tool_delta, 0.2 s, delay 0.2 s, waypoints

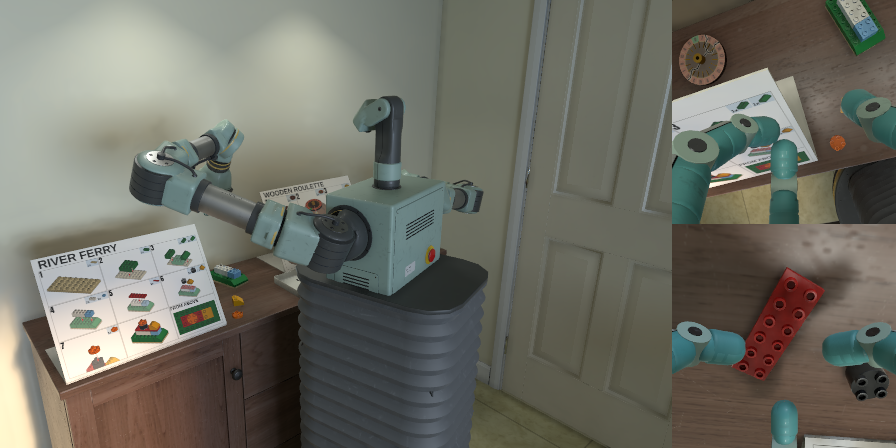R 254 681 1837, 0 100 0, -96 0 -29, 52, tips 0 -34 135, 29 17 134, -29 17 135. L -356 402 1343, -35 87 36, 62 -8 78, 31, tips 0 48 147, 10 -6 146, -9 -5 147. Base. Camera 728, 0 32 95, 100 -1 0

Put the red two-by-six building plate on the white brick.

R499498524500500500501t500500500i500500500m499500500 L501500500500500500501t500500500i500500500m500500500 B500500500
